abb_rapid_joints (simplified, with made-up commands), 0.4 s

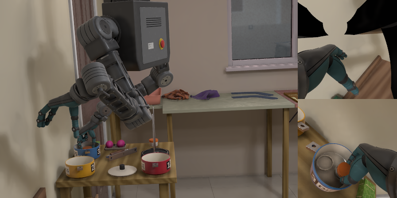R joints 6 42 -49 96 24 -32 14, 414 -170 46, 2 2 -100, 82 57 2, 31, tips 14 12 124, 14 71 126, 6 45 63, -10 43 56. L joints -25 -4 111 122 90 -113 -64, 2 541 362, 27 -1 -96, -96 0 -27, 96, tips 15 12 123, 21 -106 124, 4 -106 125, -12 -107 122. Torso joints 567. Base. Camera -773 1516 671, 42 -89 -19, -90 -42 -6
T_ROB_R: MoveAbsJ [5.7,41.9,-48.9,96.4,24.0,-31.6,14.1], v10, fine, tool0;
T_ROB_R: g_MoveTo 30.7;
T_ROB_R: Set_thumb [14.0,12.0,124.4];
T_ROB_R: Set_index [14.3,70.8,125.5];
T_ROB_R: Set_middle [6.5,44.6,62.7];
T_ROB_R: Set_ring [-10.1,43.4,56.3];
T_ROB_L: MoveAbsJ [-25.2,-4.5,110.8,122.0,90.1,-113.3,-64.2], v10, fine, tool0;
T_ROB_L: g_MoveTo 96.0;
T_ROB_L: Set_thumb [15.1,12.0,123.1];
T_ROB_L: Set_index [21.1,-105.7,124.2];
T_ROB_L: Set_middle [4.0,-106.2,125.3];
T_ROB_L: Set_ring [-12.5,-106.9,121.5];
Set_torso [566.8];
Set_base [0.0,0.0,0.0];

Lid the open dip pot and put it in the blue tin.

T_ROB_R: MoveAbsJ [10.6,47.5,-53.6,100.3,33.7,-31.3,6.9], v80, fine, tool0;
T_ROB_R: g_MoveTo 37.1;
T_ROB_R: Set_thumb [14.0,7.5,124.5];
T_ROB_R: Set_index [14.3,75.1,125.6];
T_ROB_R: Set_middle [6.5,44.6,62.6];
T_ROB_R: Set_ring [-10.1,43.5,56.3];
